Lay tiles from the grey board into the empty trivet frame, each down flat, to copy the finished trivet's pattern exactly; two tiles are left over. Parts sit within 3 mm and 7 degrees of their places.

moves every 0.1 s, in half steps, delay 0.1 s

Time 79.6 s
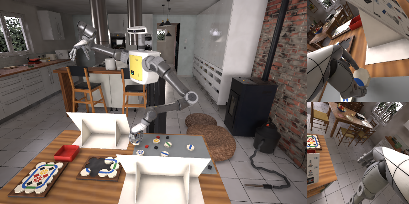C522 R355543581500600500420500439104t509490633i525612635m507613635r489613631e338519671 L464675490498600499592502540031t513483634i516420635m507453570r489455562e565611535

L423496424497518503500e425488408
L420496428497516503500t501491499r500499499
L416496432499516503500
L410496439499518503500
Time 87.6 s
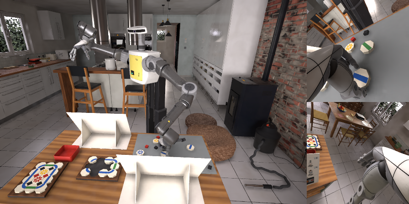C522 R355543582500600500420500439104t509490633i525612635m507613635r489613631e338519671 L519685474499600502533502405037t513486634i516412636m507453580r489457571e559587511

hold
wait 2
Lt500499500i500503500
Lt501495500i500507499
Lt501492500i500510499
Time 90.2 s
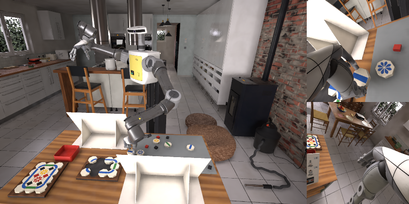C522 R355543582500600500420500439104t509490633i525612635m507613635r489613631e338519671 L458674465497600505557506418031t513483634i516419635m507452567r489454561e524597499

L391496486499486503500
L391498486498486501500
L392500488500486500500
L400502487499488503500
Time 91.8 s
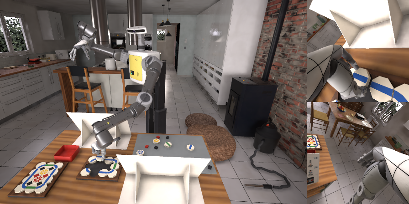C522 R355543582500600500420500439104t509490633i525612635m507613635r489613631e338519671 L415679459495600506571508430031t513483634i516419635m507452567r489454561e484600500

L501504502
L502506504499500503500
L500508504
L502512505500500500500
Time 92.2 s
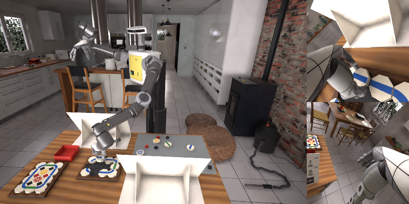C522 R355543582500600500420500439104t509490633i525612635m507613635r489613631e338519671 L415681458493600506571510430031t513483634i516419635m507452567r489454561e481600500

L502510505
L502508505
hold
hold
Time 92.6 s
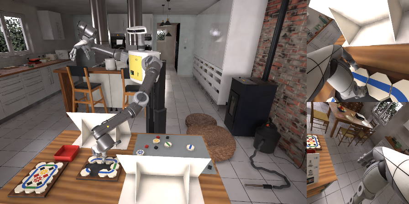C522 R355543582500600500420500439104t509490633i525612635m507613635r489613631e338519671 L415684458493599507571510430031t513483634i517419635m507452567r489454561e477600501

hold
Lt500493499i500506499
Lt500498500i500502500
Lt500501500i500499500
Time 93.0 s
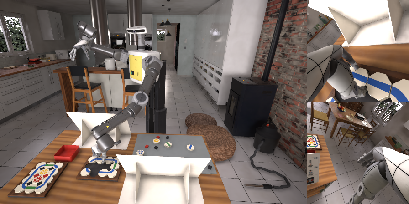C522 R355543582500600500420500439104t509490633i525612635m507613635r489613631e338519671 L415684458493600507571510430032t513483634i516418635m507452567r489454561e477600501

hold
Lt500501500
Lt500501500i500499500
Lt499503500i500498500
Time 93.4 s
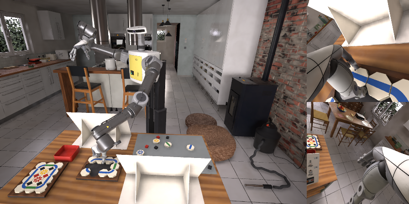C522 R355543582500600500420500439104t509490633i525612635m507613635r489613631e338519671 L415684458493600507571510430034t513484634i516417635m507452567r489454561e477600501

Li500498500
Lt500501500i500497500m500501504r500501503
Lt500499500m500502507r500502506
Lm500502508r500503507
L502492505i500499500m500500507r500501506
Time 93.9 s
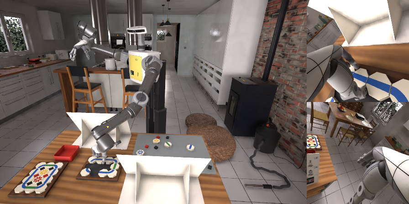C522 R355543582500600500420500439104t509490633i525612635m507613635r489613631e338519671 L415684458493600507571510430036t513486634i516414635m507453573r489456565e477600501

L503488503m500499505r500500504
L503476503m500499504r500500503
L505462507500498500500
L525460513500492500500e587506488
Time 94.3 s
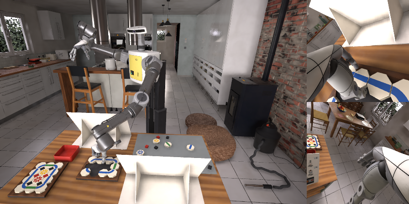C522 R355543582500600500420500439104t509490633i525612635m507613635r489613631e338519671 L415681458493600507571510430036t513485634i516413635m507453580r489457571e483600500

L549466522500484500500
L575478533500476500500
L592486541500470500500
L600492544500466500500
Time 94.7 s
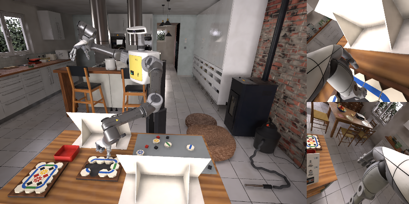C522 R355543582500600500420500439104t509490633i525612635m507613635r489613631e338519671 L427675463494600504580508441036t513485634i516413635m507453580r489457571e515602500

L602496543501466502500
L602498543501466502500
L600500544500464500500
L602500543499464498500e614460542
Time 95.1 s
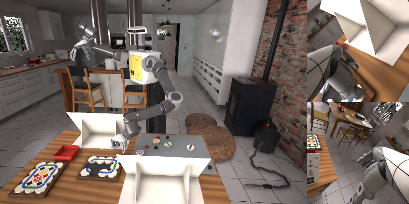C522 R355543582500600500420500439104t509490633i525612635m507613635r489613631e338519671 L449674471493600502592507463036t513485634i516413635m507453580r489457571e545598508

L602500543501466497500
L602500543502466499500
L602500543500466500500
L602498543499466498500
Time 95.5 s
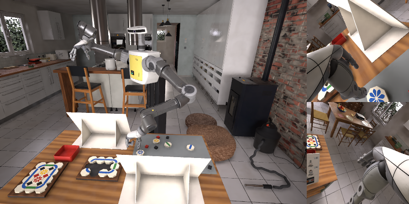C522 R355543582500600500420500439104t509490633i525612635m507613635r489613631e338519671 L470674480494600501599506488036t513485634i516413635m507453580r489457571e567588518

L602498543499466498500
L602500543499464498500
L603502540501464497500e570492596
L603502540501464497500e564502607
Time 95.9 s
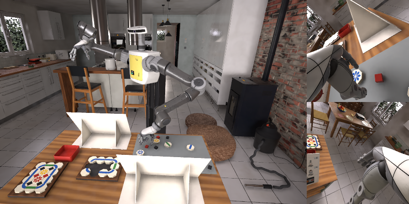C522 R355543582500600500420500439104t509490633i525612635m507613635r489613631e338519671 L492674488496600499599505513036t513485634i516413635m507453580r489457571e584581535

L603502540499466498500e557506615
L601502541499466498500
L597506538500468496500
L584510533500472496500
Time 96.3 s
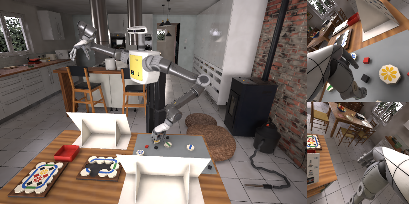C522 R355543582500600500420500439104t509490633i525612635m507613635r489613631e338519671 L513674497497600499593504537036t513485634i516413635m507453580r489457571e595581559

L571514528499476498500
L550520520499482498500
L530522513499490498500
L513512505
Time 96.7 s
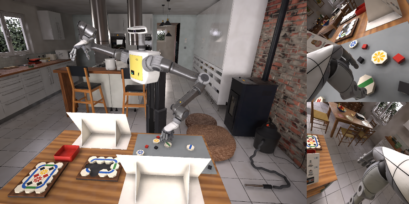C522 R355543582500600500420500439104t509490633i525612635m507613635r489613631e338519671 L526678501498600499586502551036t513485634i516413635m507453580r489457571e597583571

hold
L501500502
hold
hold
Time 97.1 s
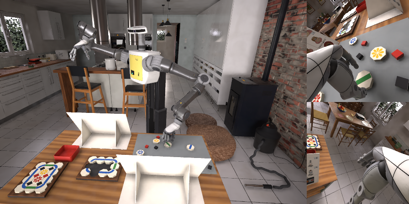C522 R355543582500600500420500439104t509490633i525612635m507613635r489613631e338519671 L527679501498600499586502552036t513485634i516413635m507453580r489457571e597583571

hold
L501510502
L501522502
L499524503
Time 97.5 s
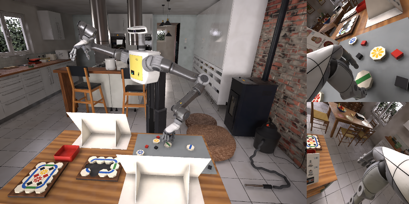C522 R355543582500600500420500439104t509490633i525612635m507613635r489613631e338519671 L527681502499600499586502552036t513485634i516413635m507453580r489457571e596585571

L500518504502498499500
L502508504
L501500502500500500500
hold
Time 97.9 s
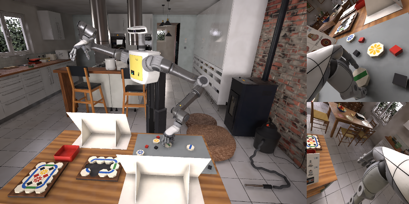C522 R355543582500600500420500439104t509490633i525612635m507613635r489613631e338519671 L527684502499600499585501552036t513485634i516413635m507453580r489457571e596587571

hold
Li500502500
Lt501496500i500505500
Lt501493500i500508500
Lt502490500i500505500
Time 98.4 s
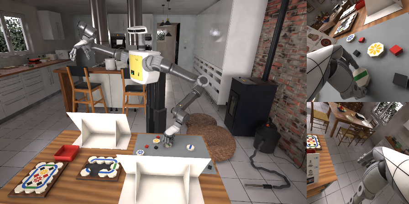C522 R355543582500600500420500439104t509490633i525612635m507613635r489613631e338519671 L527684501499600499585501552032t513483634i516417635m507453580r489457571e596587571

Lt499501500i500501500
Lt500497499i501506499m500500498r500500499
L499496503t500494499i501510499m500500496r500500497
L499480503t500493499i501508499
L494462501t500491499i500509499m500500497r500500497
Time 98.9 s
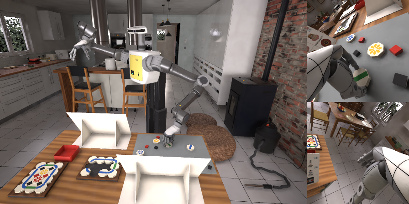C522 R355543582500600500420500439104t509490633i525612635m507613635r489613631e338519671 L527684502499600499585501552031t513483634i516419635m507453577r489457569e596586571

L468456488498504501500t501490499m500500497r500500497
L439458476498508501500t501490499m500500497r500500497
L417468464500510500500t500490499i501508499m500500497r500500497
L405482458501512502500t500490499m500500497r500499497e464546433
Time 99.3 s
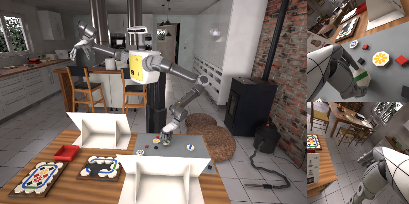C522 R355543582500600500420500439104t509490633i525612635m507613635r489613631e338519671 L518675498498600499587502549031t513483634i516419635m507453574r489457565e594588564

L402492456499514503500t500491499m500500497r500499497e457548427
L401496458499512503500t500491499i501509499m500500497
L401496458499512503500t500491499m500499497r500499498
L401494458498512501500t500491499
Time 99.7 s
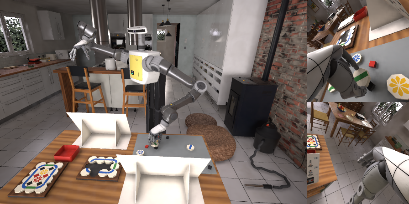C522 R355543581500600500420500439104t509490633i525612635m507613635r489613631e338519671 L496675488497600499591503541031t513482634i516419635m507453570r489456562e583598548

L401496458498512501500t500491499r500499499
L399496459499512503500t500491499r500498499
L399496459499514503500t500491499
L401494458499514503500t500491499
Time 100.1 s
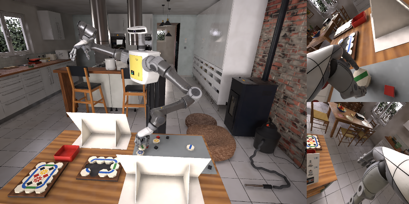C522 R355543582500600500420500439104t509490633i525612635m507613635r489613631e338519671 L474674479496600499595504532031t513482634i516419636m507452568r489454560e568604532

L403494457499512503500t500491499e416528438
L401494458499512503500t500491499
L401496458499512503500t500491499
L401496458499512503500t500491499
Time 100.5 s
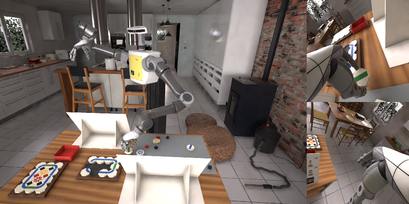C522 R355543582500600500420500439104t509490633i525612635m507613635r489613631e338519671 L453674469495600500597505522031t513482634i516419636m507452568r489453560e550609518

L401496458499512503500t500491499
L401494458496512502500t500491499
L401494458496512502500t500491499
L402494460499512503500t500491499
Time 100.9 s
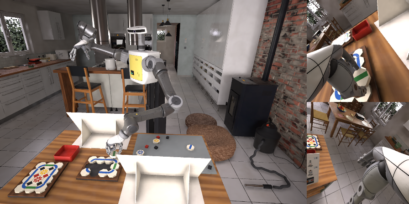C522 R355543582500600500420500439104t509490633i525612635m507613635r489613631e338519671 L431675459494600500599506513031t513482634i516419636m507452568r489453560e527610508

L404496459499512503500t500491499
L407500462498510501500t500491499
L418504468498510501500t500491499
L434508474498508501500t500491499
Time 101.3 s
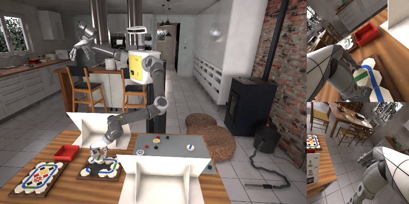C522 R355543582500600500420500439104t509490633i525612635m507613635r489613631e338519671 L410675451493600501600507504031t513482634i516419636m507452568r489453560e503608503

L455512482498504501500t500491499
L474514492498502501500t500491499
L490510498t499491499
Lt499491499
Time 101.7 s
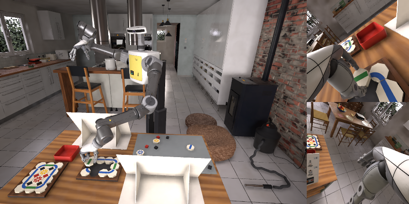C522 R355543582500600500420500439104t509490633i525612635m507613635r489613631e338519671 L401678447493600501600507501031t513482634i516419636m507452568r489453560e491607503

L502498504498500501500t499491499
Lt499491499
Lt499491499
Lt499491499
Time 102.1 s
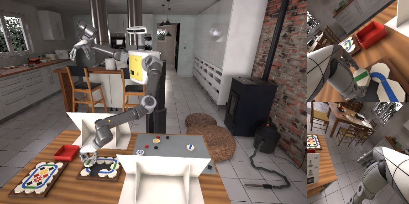C522 R355543582500600500420500439104t509490633i525612635m507613635r489613631e338519671 L401679447492600500600508501031t513483634i516419636m507452568r489453560e491607503

L503498503499500498500t499491499
L503500501498500495500t499491499
L501502502t499491499
L502506504t499491499
L502510504t499491499
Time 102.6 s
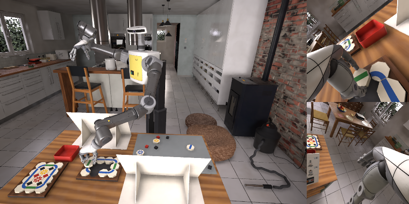C522 R355543582500600500420500439104t509490633i525612635m507613635r489613631e338519671 L401680446495600499600505501031t513483634i516419636m507452568r489453560e490607503

L501512502t499491499
L501510502t499491499
L502506504t499491499
L502502504t499491499
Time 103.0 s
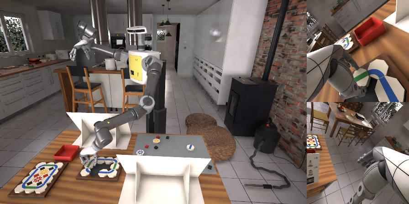C522 R355543582500600500420500439104t509490633i525612635m507613635r489613631e338519671 L401683446495600499600505501031t513483634i516419636m507452568r489453560e488608504

Lt499490499
Lt499490499
Lt499491499
Lt499491499
Lt499491499
L500496504t499491499
Lt499491499
Lt499491499
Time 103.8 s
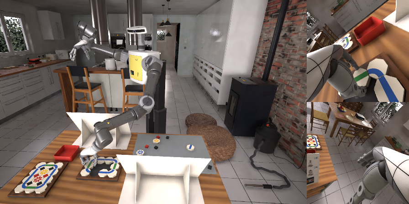C522 R355543582500600500420500439104t509490633i525612635m507613635r489613631e338519671 L401683446495600499600505501031t513483634i516419636m507452568r489453560e487608504

Lt499491499
Lt499491499
Lt499491499
Lt500495499i501504499
Lt500501500i500501500
Li500499500
hold
Lt500501500i500499500
Li500499500
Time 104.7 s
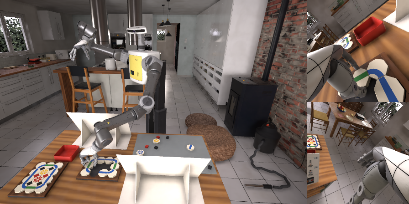C522 R355543582500600500420500439104t509490633i525612635m507613635r489613631e338519671 L401683446495600499600505501034t513484634i516417636m507452568r489453560e487608504

Lt499504500i500496500
Lt500502500i500496500m500501502r500501502
Lm500501506r500503506
Lt500499500m500502508r500503507
L502494505m500501508r500502507
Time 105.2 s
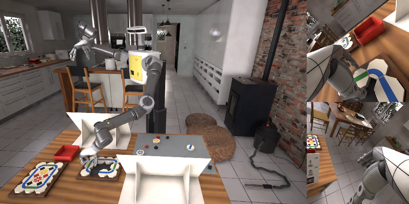C522 R355543582500600500420500439104t509490633i525612635m507613635r489613631e338519671 L401683446495600499600505501037t512487634i516413636m507453572r489455564e488608504

L502492505t500499500m500500505r500500505
L503484503m500499503r500500503
L503470503r500500502
L516462506500502500500m500500501
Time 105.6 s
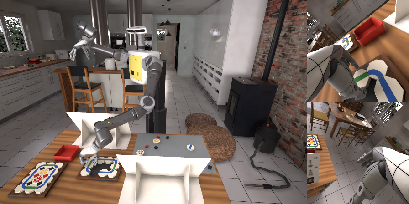C522 R355543582500600500420500439104t509490633i525612635m507613635r489613631e338519671 L401681446495600499600505501037t513486634i516413636m507453579r489456570e490607503

L539464514500506500500
L564472522500512500500
L589482529500518500500
L604490533502522499500
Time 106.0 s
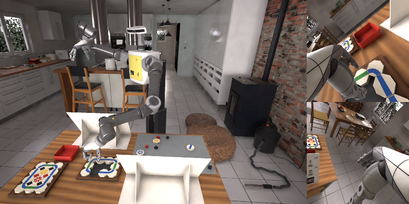C522 R355543582500600500420500439104t509490633i525612635m507613635r489613631e338519671 L411675449495600499600505494036t513486634i516413636m507453580r489457571e506607502

L608496533502522499500
L608498533502522499500
L608500533504522498500
L608498533504522498500
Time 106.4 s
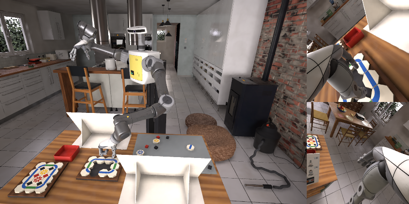C522 R355543582500600500420500439104t509490633i525612635m507613635r489613631e338519671 L434674456495600499598505479036t513486634i516413636m507453580r489457571e527604504

L608498533502522499500
L611498534502524499500
L611500534502524499500
L608500533502522499500
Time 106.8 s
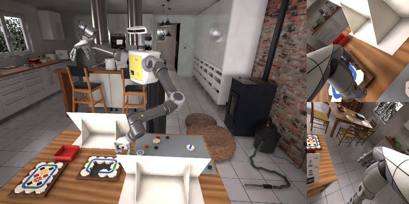C522 R355543582500600500420500439104t509490633i525612635m507613635r489613631e338519671 L457674462495600500593504463036t513486634i516413636m507453580r489457571e544599508

L608500533502522499500
L608498533501522497500e556466517
L608498533501522497500e553464516
L608498533502522499500
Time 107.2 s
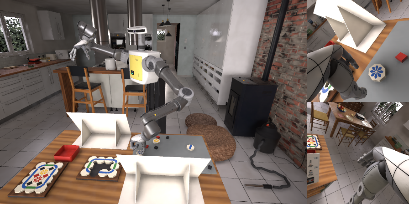C522 R355543582500600500420500439104t509490633i525612635m507613635r489613631e338519671 L480674469496600500585503448036t513486634i516413636m507453580r489457571e558592513

L609500535502522499500
L609500535501522497500
L609500535501522497500
L608498533501522497500
